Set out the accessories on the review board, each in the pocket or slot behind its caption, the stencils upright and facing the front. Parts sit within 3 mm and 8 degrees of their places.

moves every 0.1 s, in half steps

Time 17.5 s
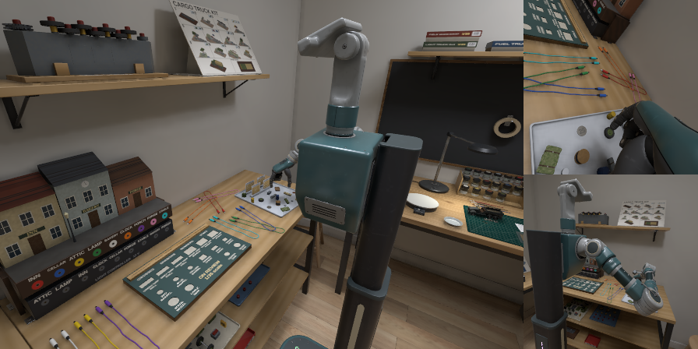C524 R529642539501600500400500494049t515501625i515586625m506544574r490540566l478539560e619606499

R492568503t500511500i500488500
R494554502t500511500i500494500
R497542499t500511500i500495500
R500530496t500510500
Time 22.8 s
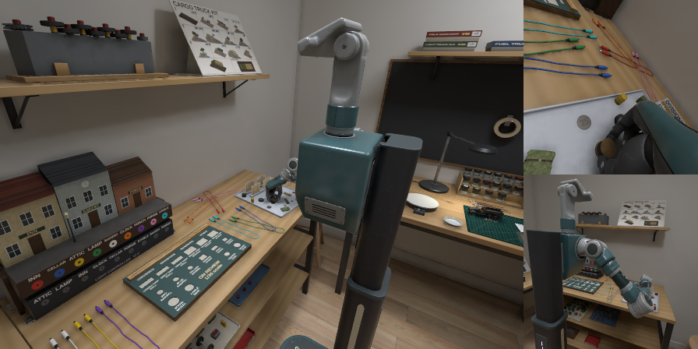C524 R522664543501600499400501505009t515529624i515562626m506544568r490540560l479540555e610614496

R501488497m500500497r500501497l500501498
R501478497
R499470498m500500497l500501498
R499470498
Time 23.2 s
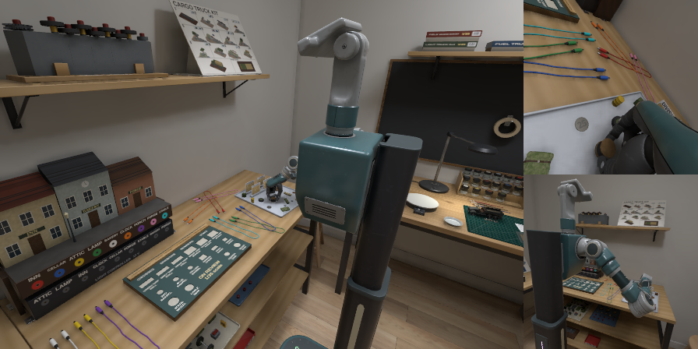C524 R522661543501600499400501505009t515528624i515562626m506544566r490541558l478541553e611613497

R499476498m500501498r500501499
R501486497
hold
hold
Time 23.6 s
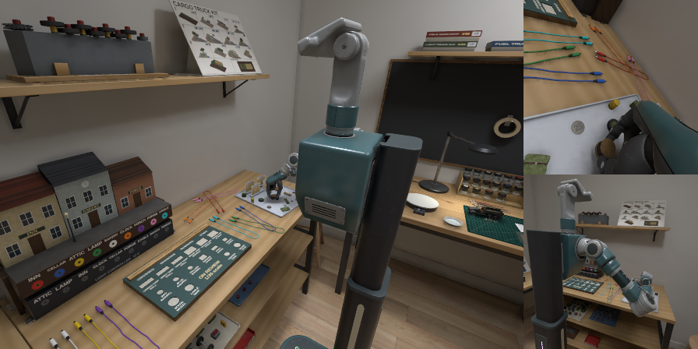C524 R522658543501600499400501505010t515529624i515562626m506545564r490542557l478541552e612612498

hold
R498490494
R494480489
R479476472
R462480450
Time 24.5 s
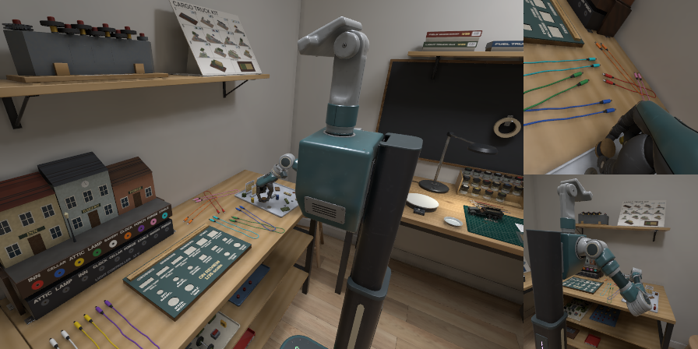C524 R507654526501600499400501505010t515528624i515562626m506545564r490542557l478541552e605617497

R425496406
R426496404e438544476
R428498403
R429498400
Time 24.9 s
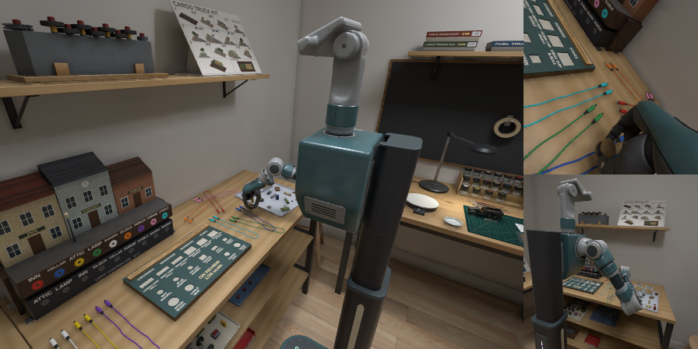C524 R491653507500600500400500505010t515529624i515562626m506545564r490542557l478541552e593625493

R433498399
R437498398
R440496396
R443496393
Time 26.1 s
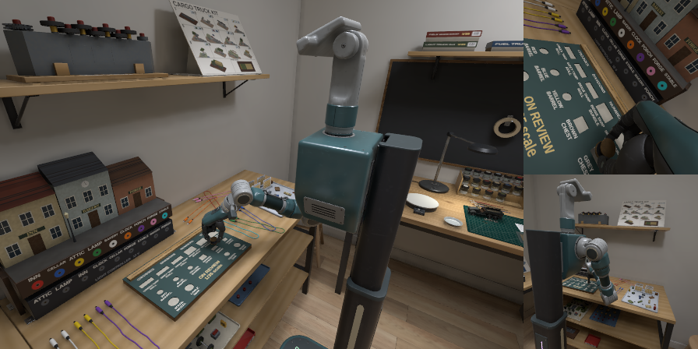C524 R459652443500600501400500505010t515529624i515562626m506545564r490542557l478541552e553635473

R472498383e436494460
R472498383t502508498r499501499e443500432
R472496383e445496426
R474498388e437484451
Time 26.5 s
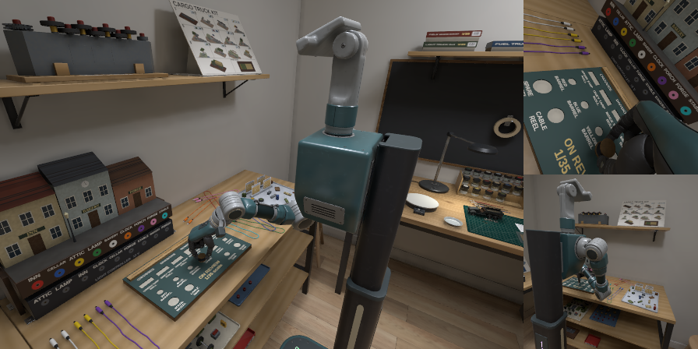C524 R453651420500600501400500505010t516528624i515562626m506545564r490542556l478541552e541634463

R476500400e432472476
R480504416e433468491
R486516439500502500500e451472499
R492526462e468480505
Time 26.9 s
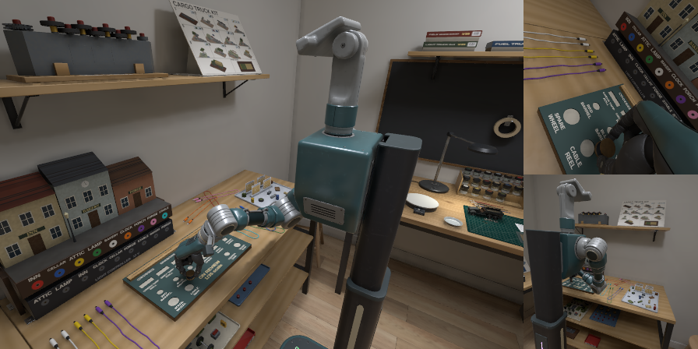C524 R448652402499600501400499505010t516528624i515562626m506545564r490543556l478541552e528629459

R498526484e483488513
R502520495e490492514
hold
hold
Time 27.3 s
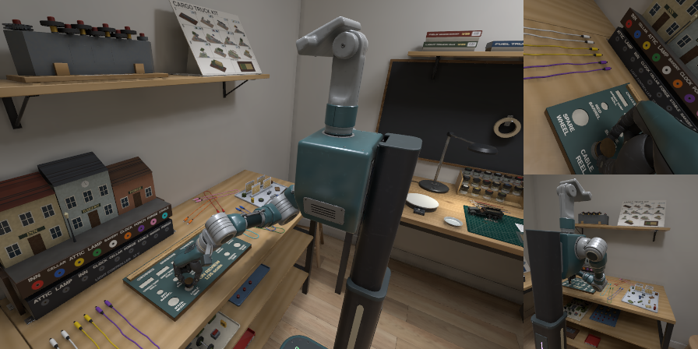C524 R448656400499600501400499506010t516528624i515562626m506545564r490543556l478541552e526627462

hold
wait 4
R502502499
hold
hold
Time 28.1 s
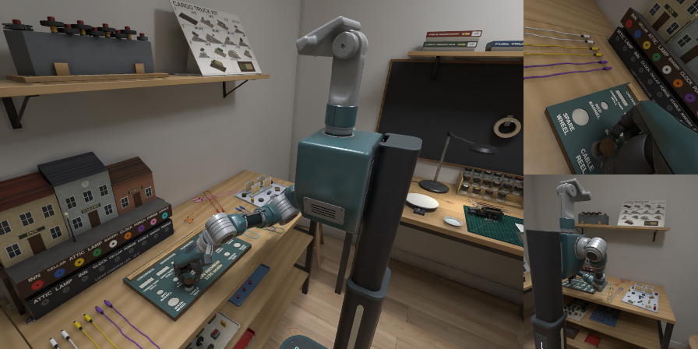C524 R448657401499600501400499505010t516528624i515562626m506545564r490543556l478541552e526627462

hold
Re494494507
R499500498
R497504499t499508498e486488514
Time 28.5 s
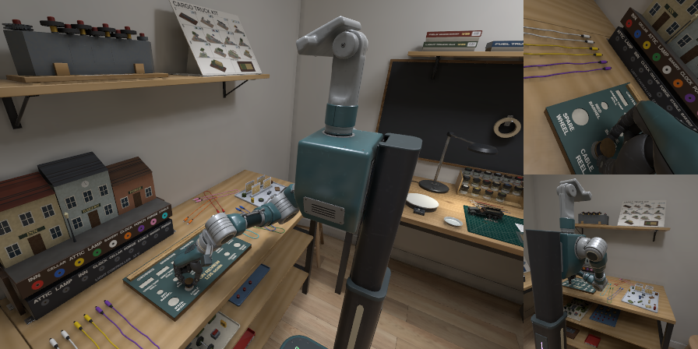C524 R447657400499600501400499505010t516528624i515562626m506545564r490543556l478541552e525626462

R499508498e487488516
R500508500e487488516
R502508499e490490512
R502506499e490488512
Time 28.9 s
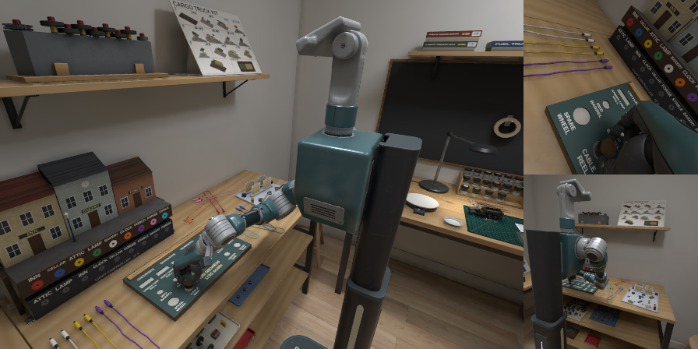C524 R447658400499600501400499505010t514529624i515562626m506545564r490543556l478541552e523624465

R502504499e490488512
hold
Rt501506499i501494498
Rt500502500i500498500
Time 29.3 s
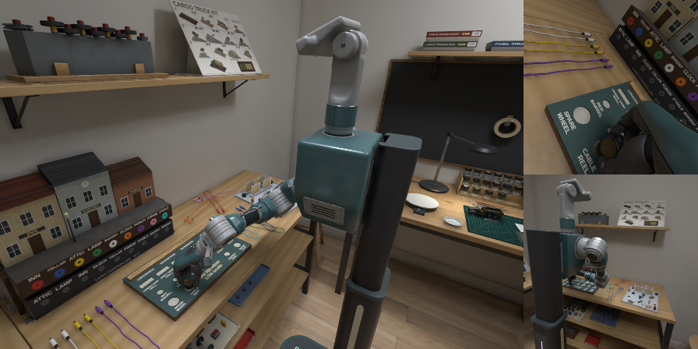C524 R447659401499600501400499505010t515528624i515562626m506545564r490543556l478541552e522622467

R501500497t500499500i500501500
Rt500499500i500501500
Rt500498500i500502500
R502500499t500498500i500502500
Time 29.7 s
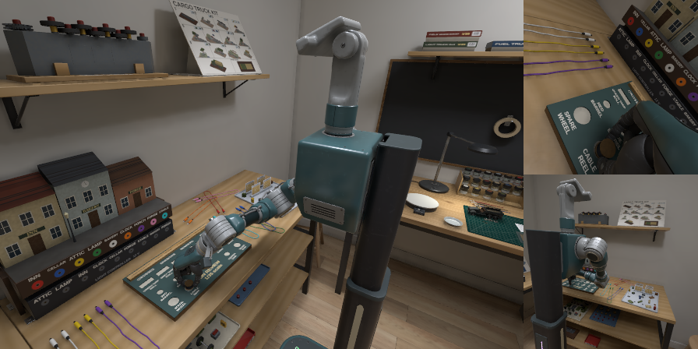C524 R447659400499600501400499505013t514526624i515564626m506545564r490543556l478541552e522622467

Rt500495500i499507500m500500502r500499501l500499501
Ri500507499m500498504r500499504l500499504
Rt501499500i500505499m500499503l500499503
Rm500498505r500499507l501498504
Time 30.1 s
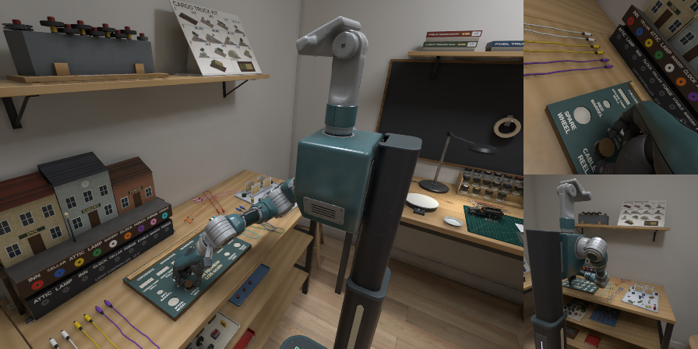C524 R447659400499600501400499505019t515523624i515570625m506543567r490541560l478540555e522623467

Rm500500506l501498503
Rm500500506r500499505l501499503
Rm500501504r500500502
Ri500499500r500500502l501500502
hold
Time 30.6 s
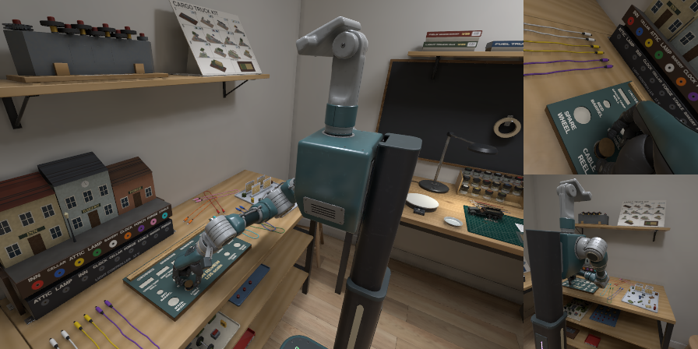C524 R447659400499600501400499505018t515524624i515570625m506543574r490540566l479538559e522623467

Rm500500501l500500501
Rt500505500i500496500
hold
Rt500505500i500496500
Rt500505500i500496500
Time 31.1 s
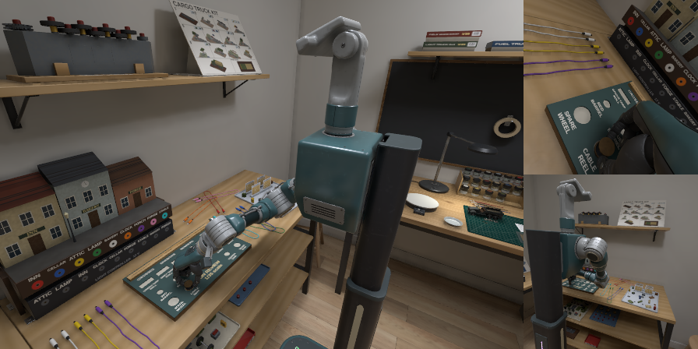C524 R447659400499600501400499505012t515528625i515567625m506543574r490540566l478538559e522623467

Rt500505500i500496500
Rt500499500i500496500
Rt500502500i500499500
Rt500506498i500496499m500500499r500500499
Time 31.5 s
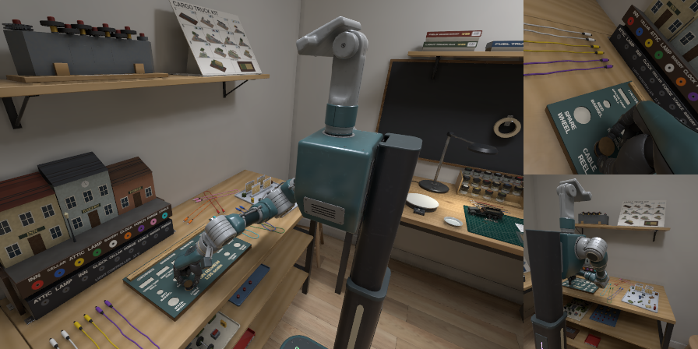C524 R447659400499600501400499505010t515528625i515564626m506543574r490540566l478538559e522622467

Rt501511497i501493498m500500497r500500497l501501498
Rl501501497
R501500497t500509498i501492498m500500497r500500497
R499500496m500500497r500500497l501501497e491492505
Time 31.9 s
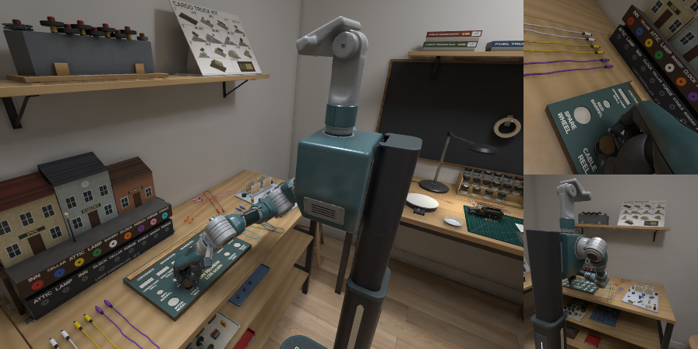C524 R447659400499600501400499505008t516531624i515564625m507543571r490540563l479539557e522623467

Rm500500497r500500497e488488507
Rm500500497r500500497l500500498
Rt501505499i501497499m500500499r500500499
Rt500501500i500501500m500500502r500500502l500500501
Rt500499500i500502500m500500502r500500502
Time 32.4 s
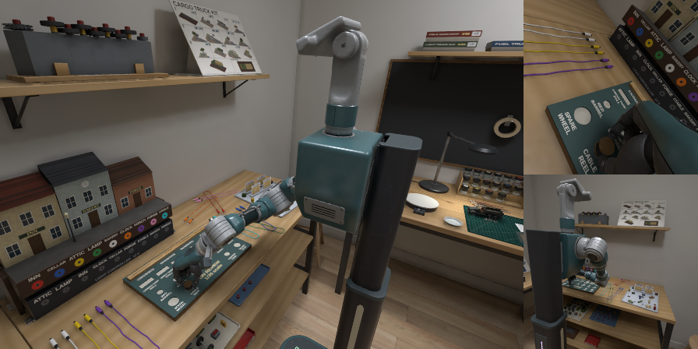C524 R447659400499600501400499505010t515529625i515564625m507543569r490540562l479540555e520621468

Rt500499500i500502500
Rt500498500i500502500
R501500497t501498500i500503500
Rt500494499i499504500m500500502r500500502l500500502
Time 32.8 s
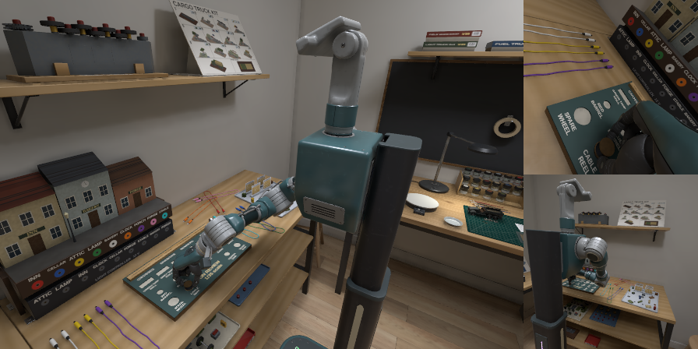C524 R447659400499600501400499505013t515527625i515567625m507544570r490540562l479540556e520621467

hold
Ri500502500r500500502
Rt500499500i500501500m499500502r500500502l500500502
hold
Rm500500502
Rl501499501
Rt500501500m500500501
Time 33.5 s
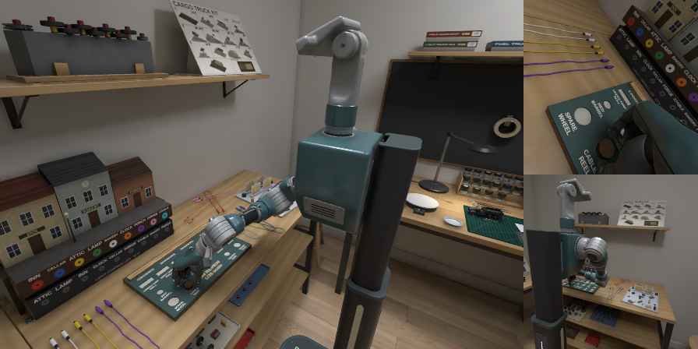C524 R447659400499600501400499505018t515523624i515570625m506543574r490540566l479539559e520621467

hold
R502498499
R503490501e494492507
R507482506t500502500i500497500e489488517
R520478527t500503500e502490535
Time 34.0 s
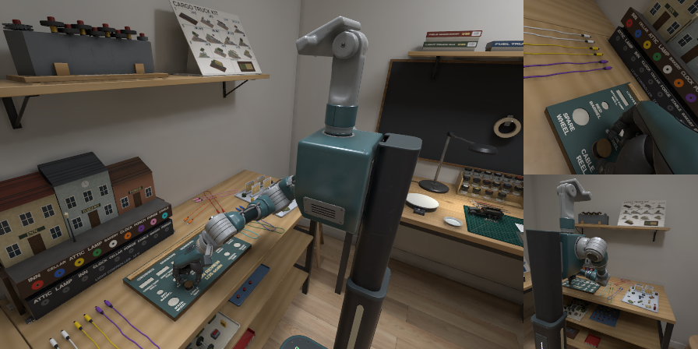C524 R448656401499600501400499505017t515525624i515569625m506543574r490540566l479539559e519620469

R536482551499502498500t501507499i501492499m500500497r500500497l500500498e524498553
R554486576499504498500t501500500i500499500m500501500r500500501l500500501e546504573
R565494589500504500500t500499500m500500501r500500501l500500501e561504584
R570496596500504500500m500500502l500500501e571500589
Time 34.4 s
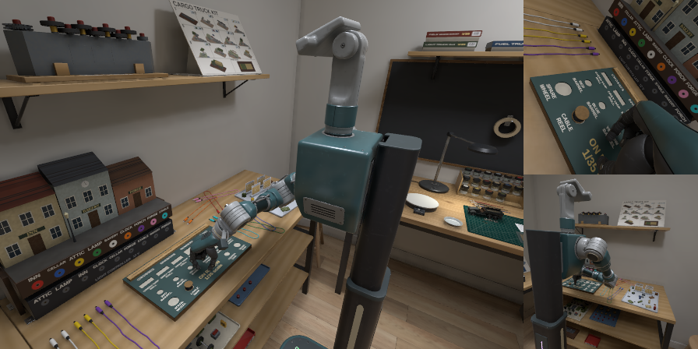C524 R458654416499600501400499508014t515526624i515567625m506544574r490540566l479539560e527620482

R570496596500504500500e578492589
R570496596499504498500e582486585
R570498596501504497500e586480583
R570498596502504499500e591472579
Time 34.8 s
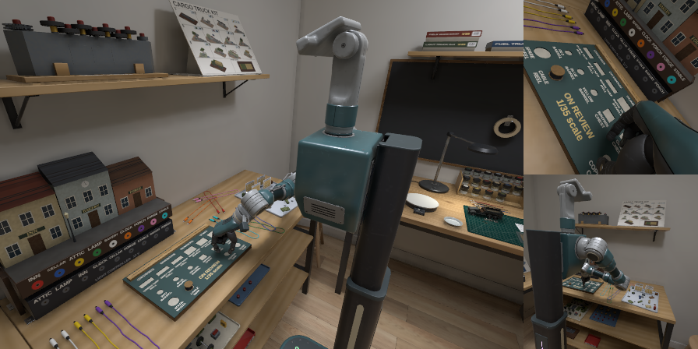C524 R472654436499600501401499510015t515526624i515567625m506543574r490540566l479539560e544618499

R570496596500506500500e596462575
R570496596
R569496594499504498500
R569496594502504499500
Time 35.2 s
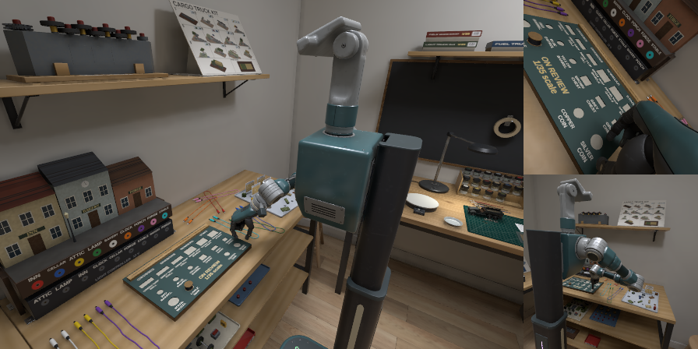C524 R486653456499600500401499513015t515526624i515567625m506543574r490540566l479539560e565609514

R567496595502504499500
R570496596500504500500e611410546
R568496597500504500500
R570496596500506500500
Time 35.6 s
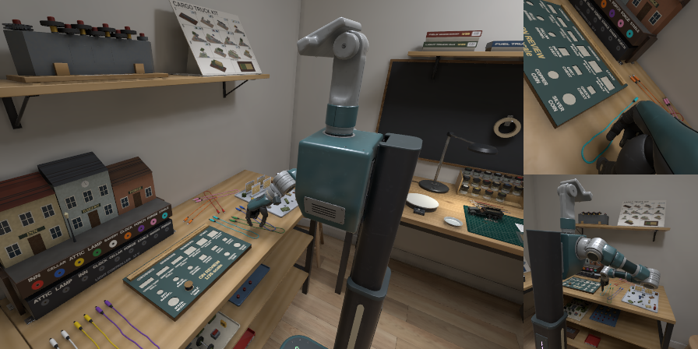C524 R500653476499600501401499516015t515526624i515567625m506543574r490540566l479539560e587593523

R570496596
R570496596500504500500
R568496597501504497500
R570496596501504497500
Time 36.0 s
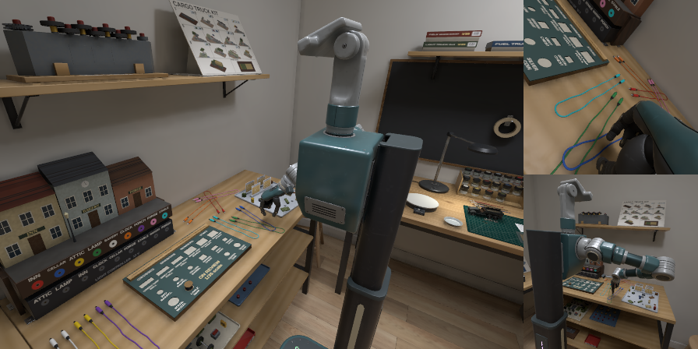C524 R514652495500600501402499519015t515526624i515567625m506543574r490540566l479539560e606572523

R570494596500506500500
R570494596
R570496596500504500500
R570496596500504500500
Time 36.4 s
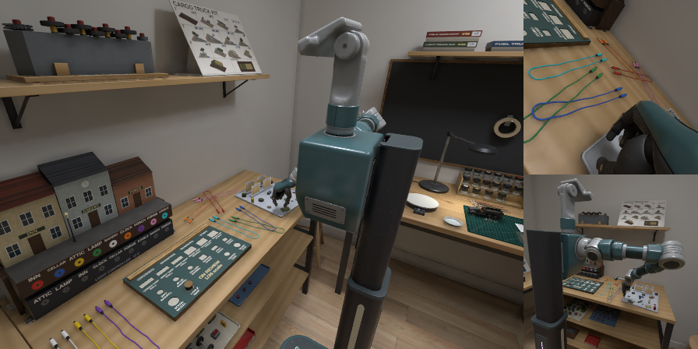C524 R529651515500600501402499521015t515526624i515567625m506543574r490540566l479539560e617553519

R570496596500504500500
R569496594500504500500
R569496594502504499500
R567496595502506499500
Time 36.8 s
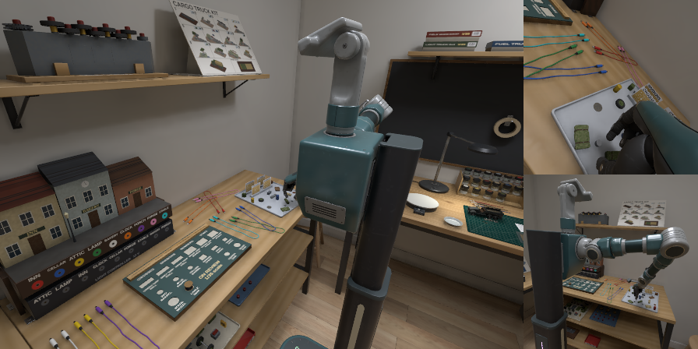C524 R543651535500600501403499524015t515526624i515567625m506543574r490540566l479539560e619540516

R566494593
R564494592500504500500e445452518
R565494589499504498500e447468519
R560498580e461486516
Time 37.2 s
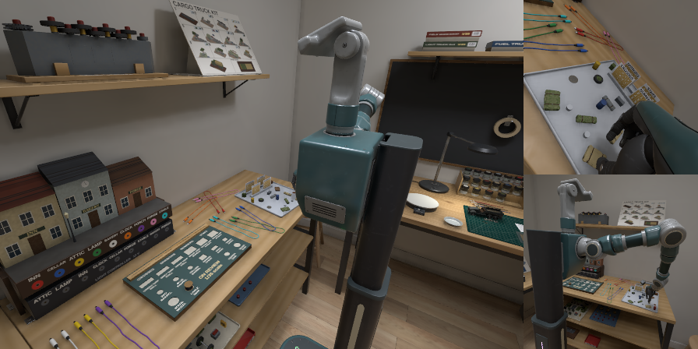C524 R557650553500600501404500527015t515526624i515567625m506543574r490540566l479539560e610530518

R553500568500504500500e477504513
R540512549
R526524531
R513528512
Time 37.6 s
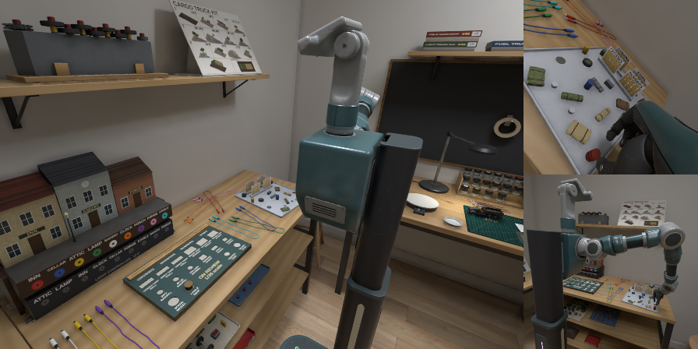C524 R564653563500600500404500529015t515526624i515567625m506543574r490540566l479539560e607533521

R503520503
hold
R500502496
hold
hold
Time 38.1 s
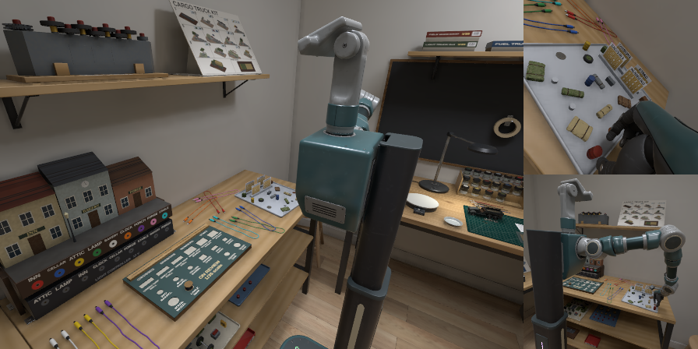C524 R564655563500600501404500529015t515526624i515567625m506543574r490540566l479539560e608536521

hold
hold
hold
R500498494
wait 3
R500506496
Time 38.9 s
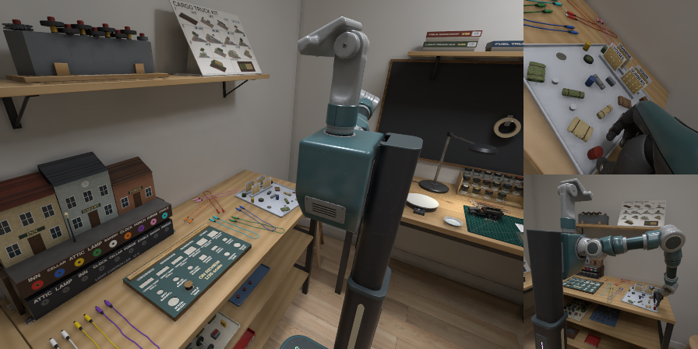C524 R564655563500600501404500529015t515526624i515567625m506543574r490540566l479539560e608536521

R502516495
R502526495
R503530497
R500526496
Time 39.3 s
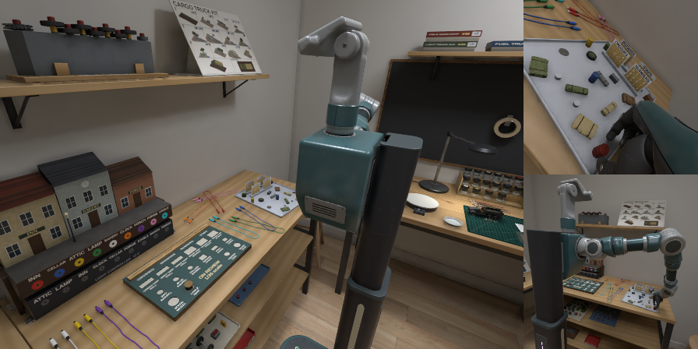C524 R564660562500600501404500529015t515526624i515567625m506543574r490540566l479539560e609540522

R500518496
hold
hold
hold
R501498497t500504500i500495500
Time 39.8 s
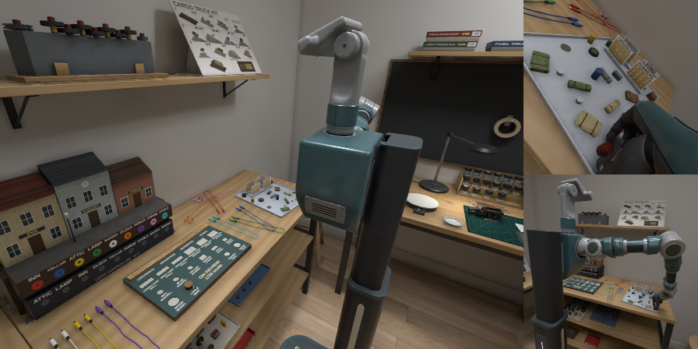C524 R564662562500600501404500529015t515526624i515567625m506543574r490540566l479539560e610543522

hold
Ri500495500
Rt500503500i500494500
Rt500503500
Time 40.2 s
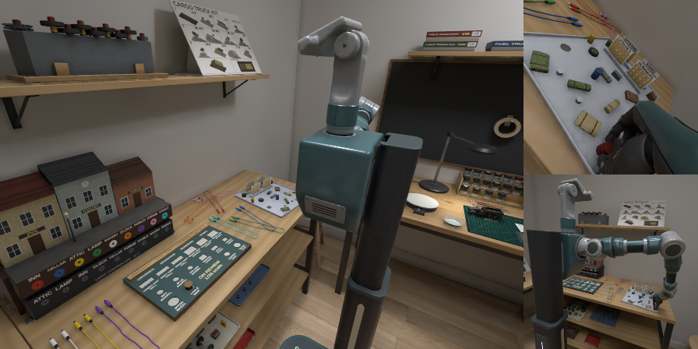C524 R564662562500600501404500529008t515530624i515562626m506543574r490540566l479539560e610543522

Rt500503500i501494500
Rt500501500i501497499
Rt500505499i501493498m500500498r500500498l500500499
Rt500507498i501492497m500500497r500500497l501500497
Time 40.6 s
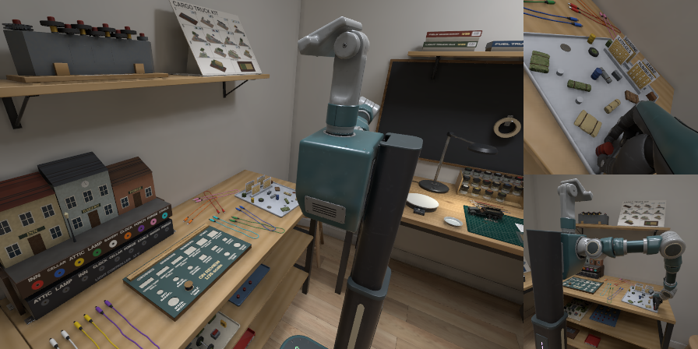C524 R564662562500600501404500529006t515530624i516559626m506543574r490540566l479539559e610543522

Rt501509498i501492498
Rt501509498m500500497r500500497l501501497
Rm500500497r500500497l501500497
Ri501492497m500500497
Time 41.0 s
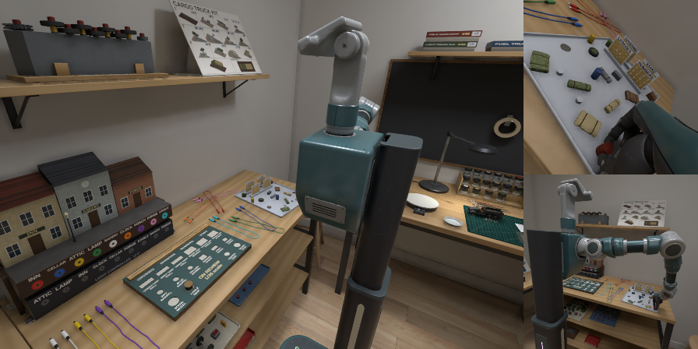C524 R564662562500600501404500529005t515531624i516558626m506544570r490540562l479540556e610543522

Rm500500497r500500497l500500498
hold
Rm500500497r500501497l500501498
R500490496
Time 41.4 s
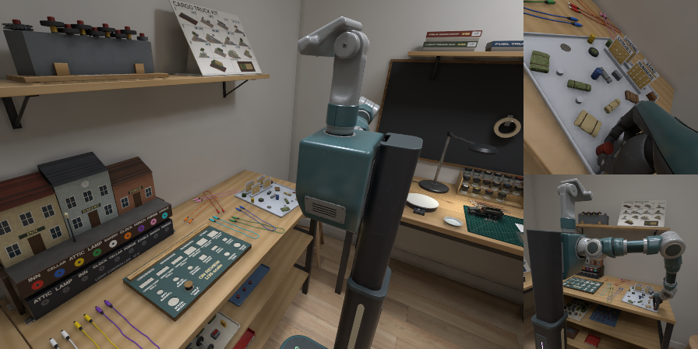C524 R564662562500600501404500529005t515531624i516558625m506544567r490540559l479540553e610543522

R500482496m500500497
R501472497
R501470497m500501498r499501499l500501499
R500474496
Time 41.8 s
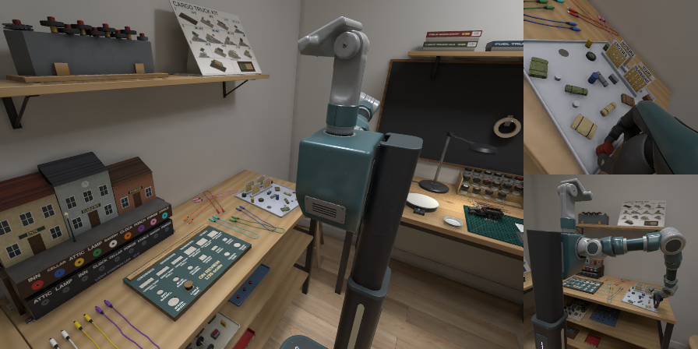C524 R564657562500600501404500529006t515531624i516558625m507544564r490541557l479541552e609538522

R499482496
R500490496
hold
hold
hold
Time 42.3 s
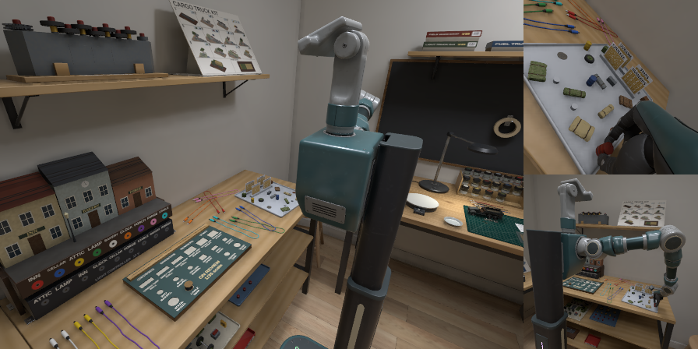C524 R564656562500600501404500529006t515531624i516558625m507545564r490542557l479541552e608536521

R500490496
R497482491
R481476473502498499500
R463480452500496500500
